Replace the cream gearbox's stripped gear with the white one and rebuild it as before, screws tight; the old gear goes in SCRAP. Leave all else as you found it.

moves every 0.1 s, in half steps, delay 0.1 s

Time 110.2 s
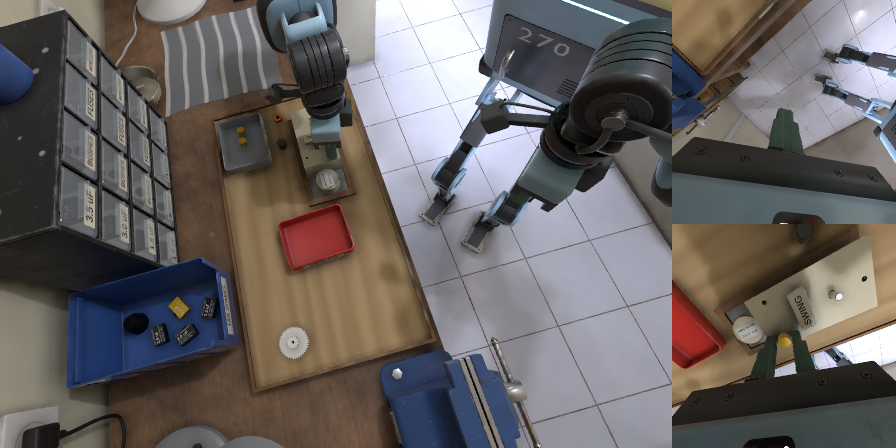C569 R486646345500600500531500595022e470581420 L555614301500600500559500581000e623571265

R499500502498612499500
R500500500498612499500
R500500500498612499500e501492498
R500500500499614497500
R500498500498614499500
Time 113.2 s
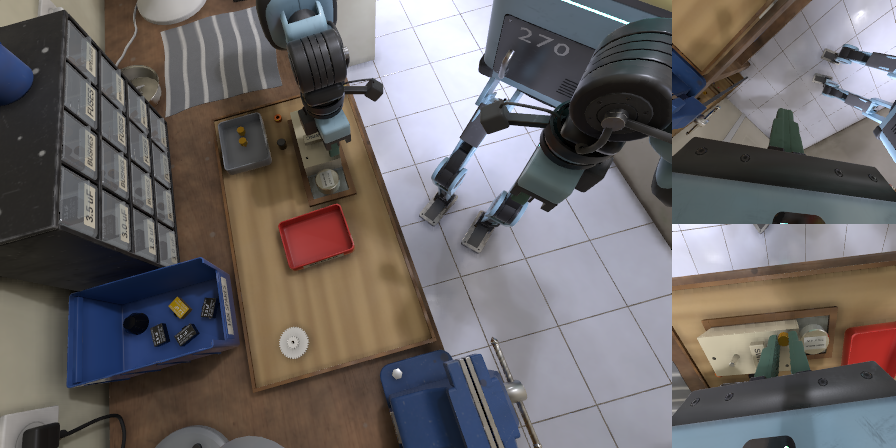C569 R486645345500600500564500423014e470579419 L555614301500600500559500581000e623571265

R499500502502388501500
R499500502500388500500e499500502
R499502502499388502500
R499502502501388503500
R499500502502388501500
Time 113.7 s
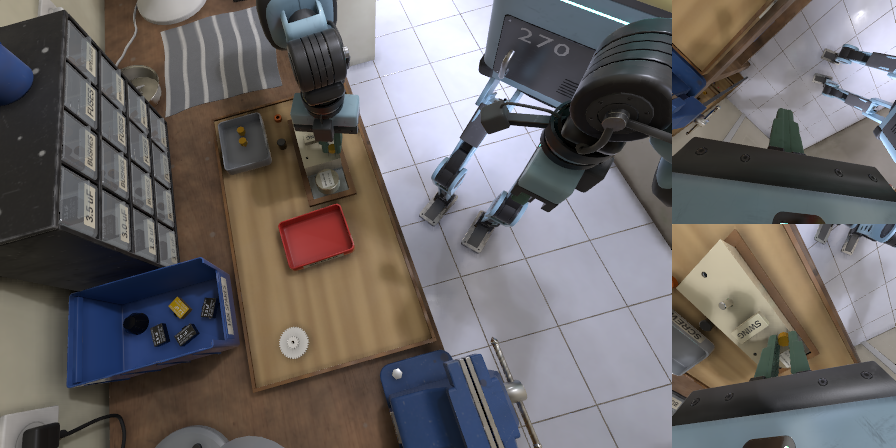C569 R486645345500600499600500508014e470580420 L555614301500600500559500581000e623571265

R499500502502388501500e500498500
R497500501502388501500
R497500501501386503500
R497500501501386503500
R497500501501388503500e500498500
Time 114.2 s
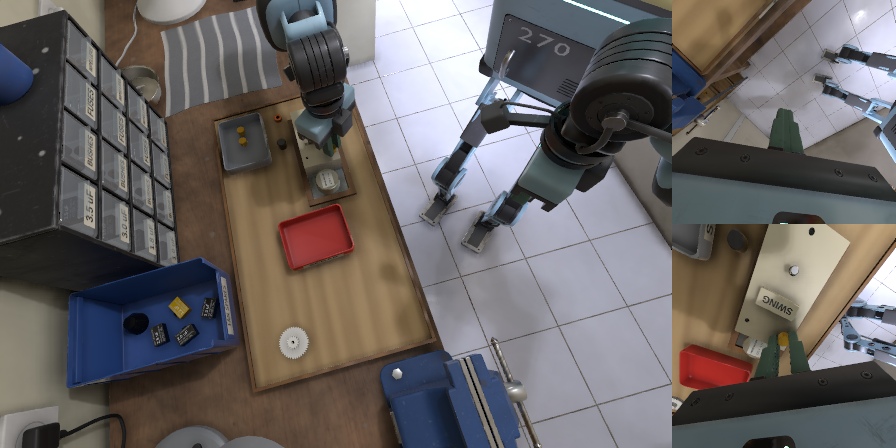C569 R486645345500600500540500591014e470581420 L555614301500600500559500581000e623571265

R497500501502388501500
R497500501502388501500
R497500501500388500500
R497502501499388502500e500502500
R497502501501388503500
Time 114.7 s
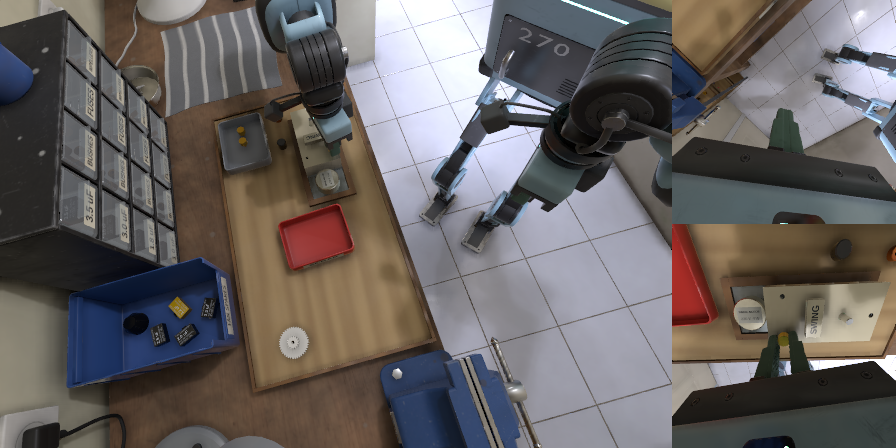C569 R486645345501600500440501580014e470582420 L555614301500600500559500581000e623572265

R497500501501388503500
R497500501502388501500e500498500
R498502499502388501500
R498502499501422503500
R498502499499468502500
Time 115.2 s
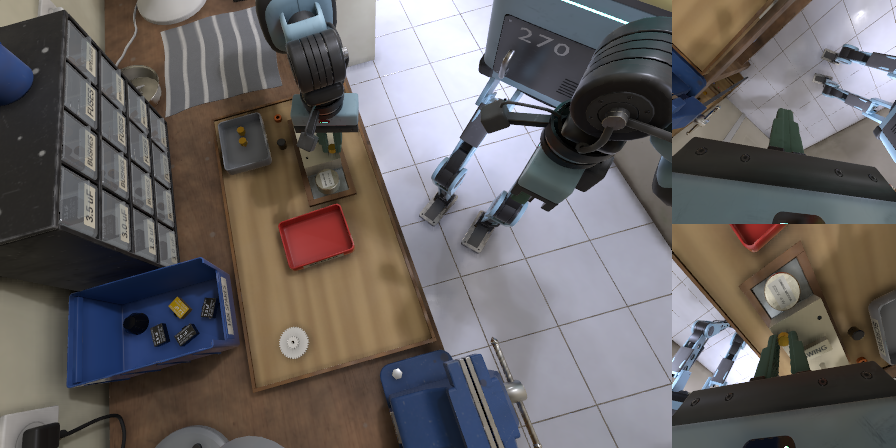C569 R486645345500600500400500494014e470583420 L555614301500600500559500581000e623571265

hold
R498502499500500500500
R498502499500502500510
R498502499500534500507
R498500499500580500500e500496500
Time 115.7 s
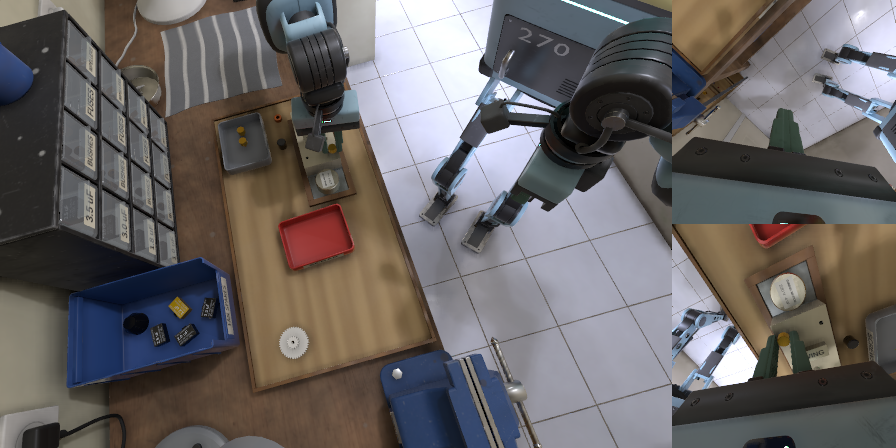C569 R486646345500600500400500503021e470583420 L555614301500600500559500581000e623571265

R500500500498606499500
R502500501498612499500e501494503
R502500501499612497500
R501498498499612497500
R498500499500612500500e500496500
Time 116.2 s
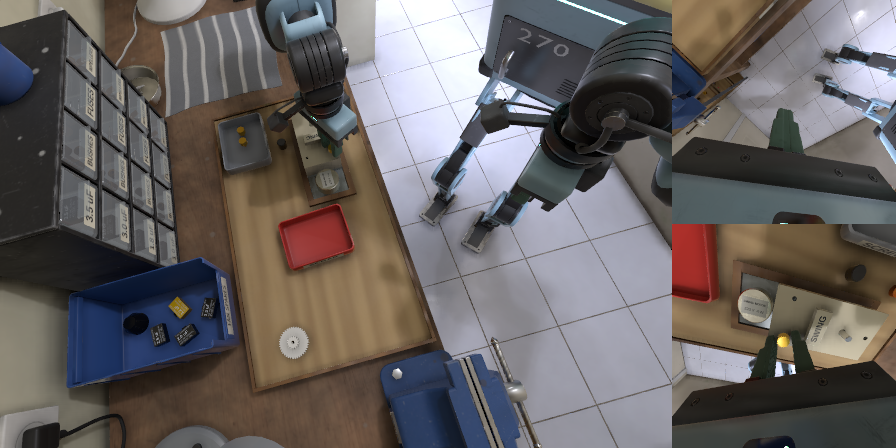C569 R486645345501600500461500592021e470582420 L555614301500600500559500581000e623572265

R500500500500612500500
R500500500498612499500e501496503
R500500500498612499500
R500500500500612500500e501490498
R500502500501612498500
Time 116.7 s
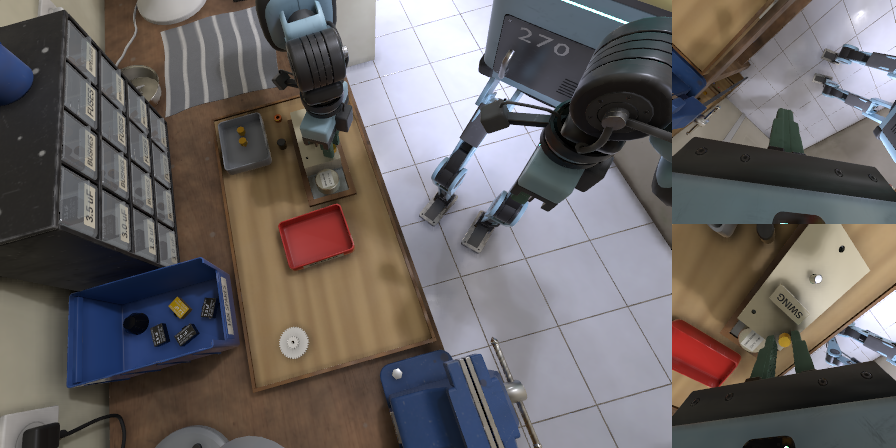C569 R486645345500600500562500579021e470580420 L555614301500600500559500581000e623571265

R500500500498612499500
R500500500498612499500
R500498500498612499500e500492500
R500500500500612500500
R500500500500614500500
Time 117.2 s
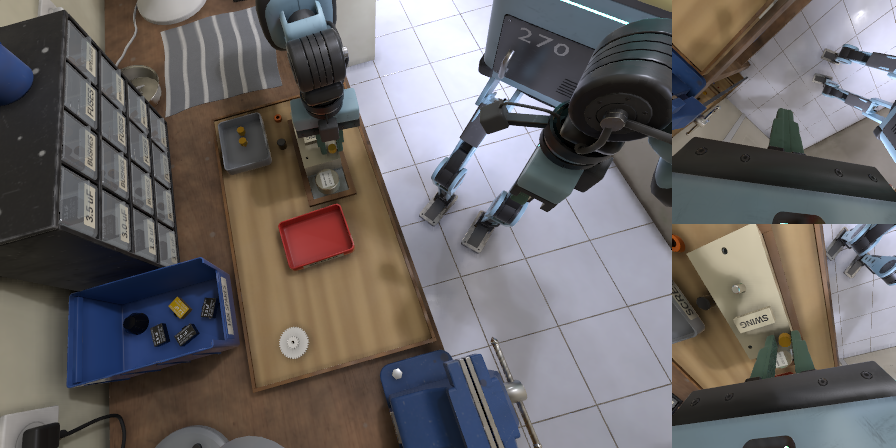C569 R486646345500600500599500483021e470580420 L555614301500600500559500581000e623572265

R500498500498612499500e500494500
R500500500498612499500
R500500500498612499500
R500502500500612500500e499496497
R500500500500612500500
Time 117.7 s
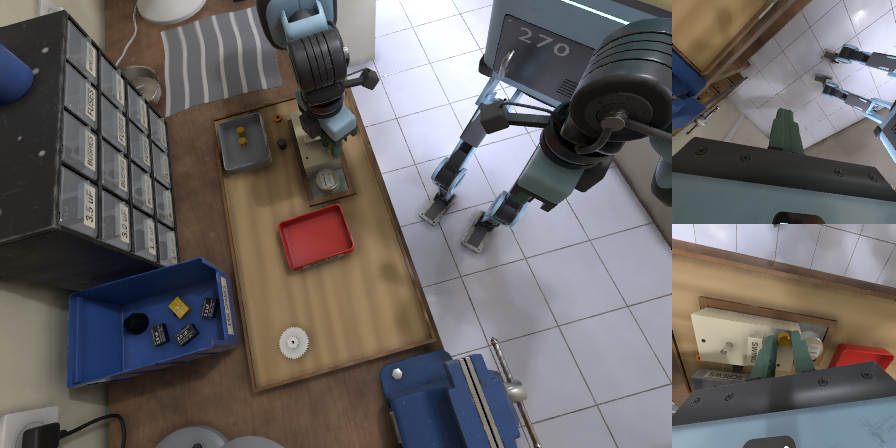C569 R486646345499600500543500410021e471579420 L555614301500600500559500581000e623571265

R500500500498612499500e499492497
R500500500499612497500
R500498500499612497500e501492498 Le498498499
R500502500500612500500
R500500500500612500500
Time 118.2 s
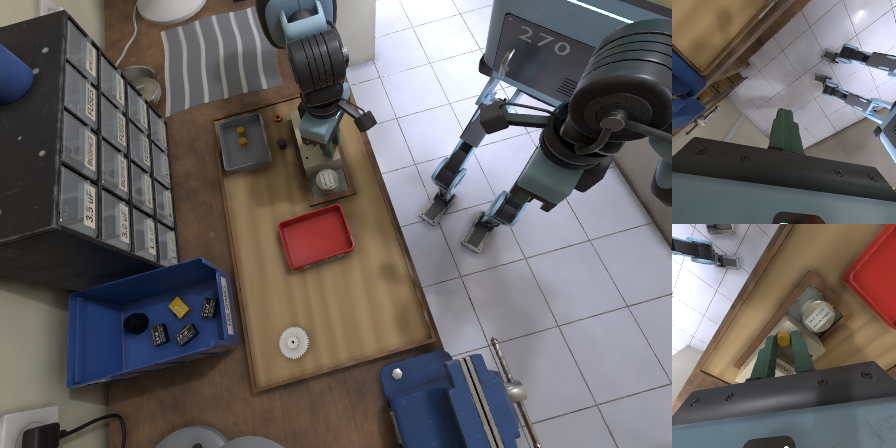C569 R486646345500600500442500419021e471577419 L555614301500600500559500581000e623571265

R500500500498592499500e503492499
R500500500498546499500
R500498500500512500500
R500498500
hold
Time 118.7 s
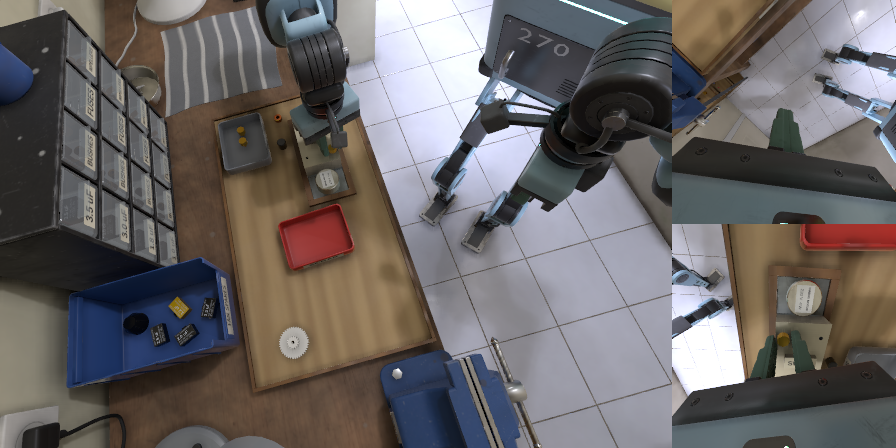C569 R486645345500600500413500450021e471576419 L555614301500600500559500581000e623571265

R500502500500478500490
R500500500500434500500
R497500501502400501500
R497500501502390501500
R497500501502388501496e500502500
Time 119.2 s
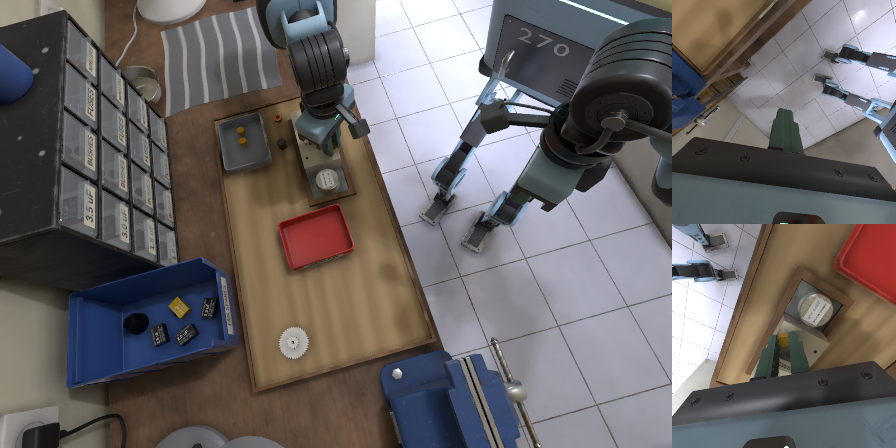C569 R486645345500600501461501408014e471578419 L555614301500600500559500581000e623571265

R497500501499388502500
R497500501499388502500
R497500501501388503500e500502500
R497500501501386503500
R497500501502386501500
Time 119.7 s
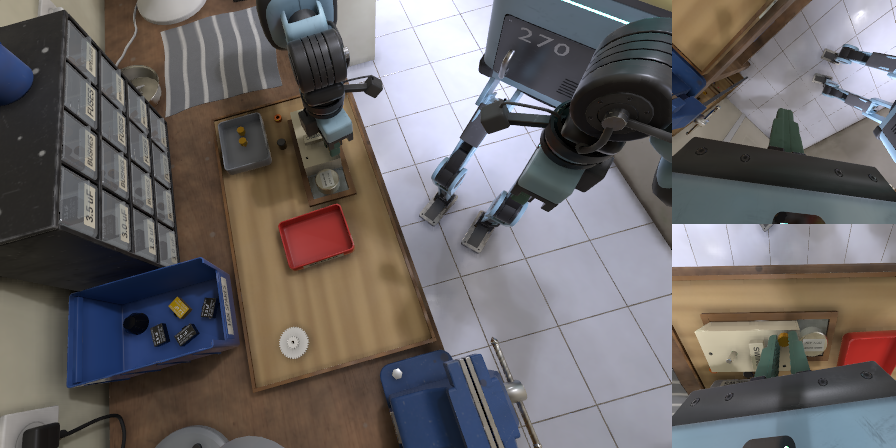C569 R486645345500600500563500422014e471579419 L555614301500600500559500581000e623571265

R497500501502388501500e499500502
R497500501499390502500
R497500501499388502500
R497500501501388503500e499504502
R497500501501388503500
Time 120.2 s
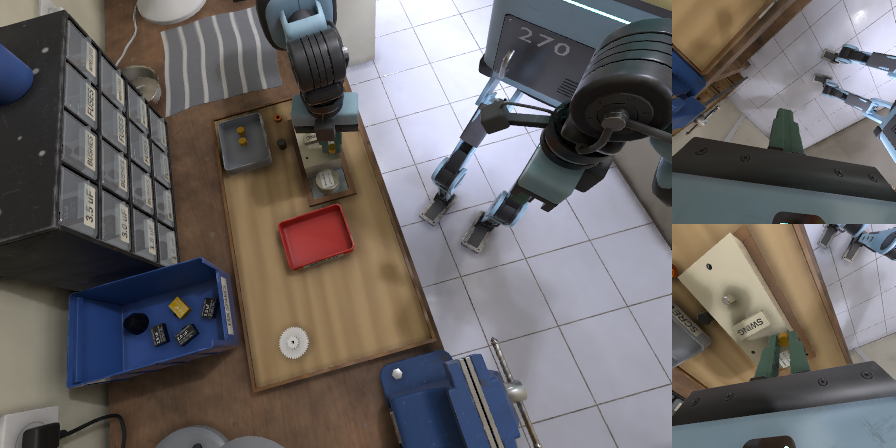C569 R486645345501600499599500517014e470580420 L555614301500600500559500581000e623571265

R497500501501388503500e500500500
R497500501501388503500
R497500501501388503500
R497500501501388503500e499504502
R497500501501388503500
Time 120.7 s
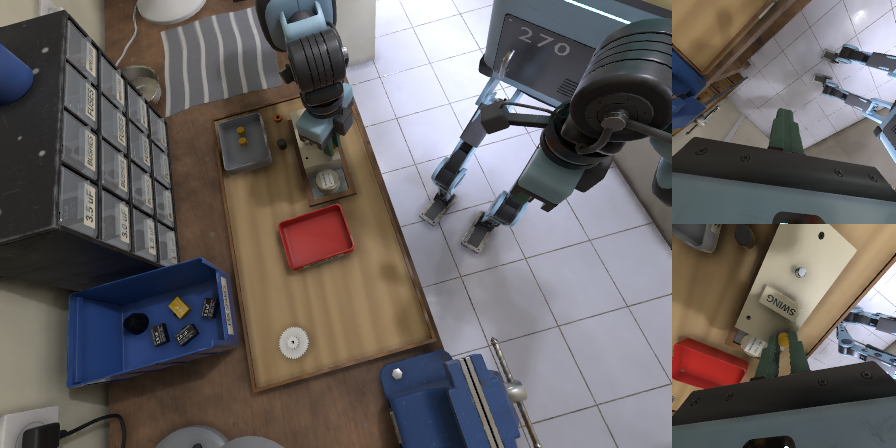C569 R486645345501600500533500594014e470581420 L555614301500600500559500581000e623571265

R497500501501388503500e500498500
R497500501499388502500
R497500501500388500500
R497500501502388501500e499504502
R497500501501388503500
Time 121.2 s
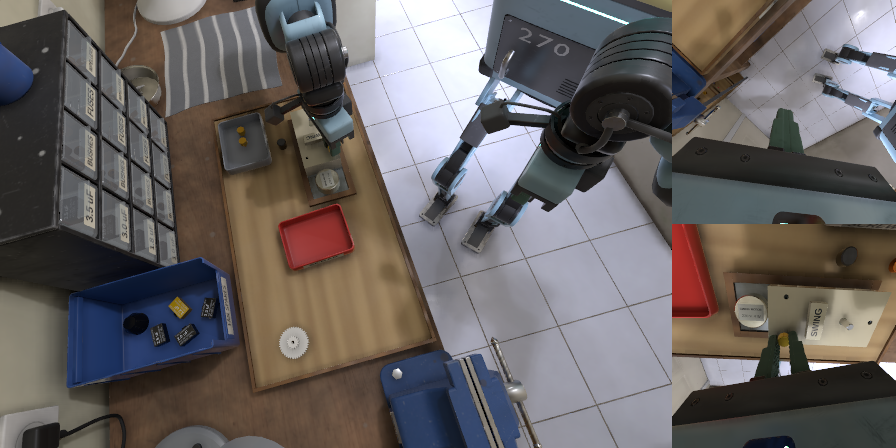C569 R486645345501600500433500574014e470582420 L555614301500600500559500581000e623571265

R497500501501388503500e500498500
R497500501501386503500
R497500501502398501500
R497500501500440500500
hold
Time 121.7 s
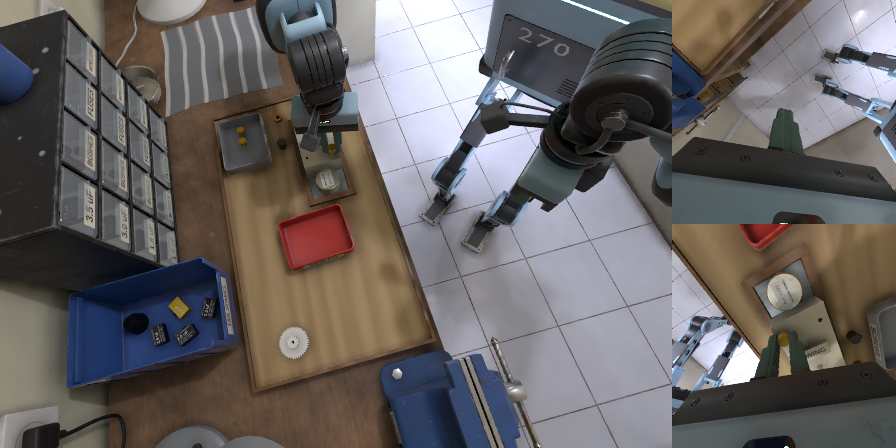C569 R486645345501600500400501493014e470583420 L555614301500600500559500581000e623571265

hold
R497500501502508501510
R497500501500548500508e501492498
R500500500500590500500
R503500499500610500500
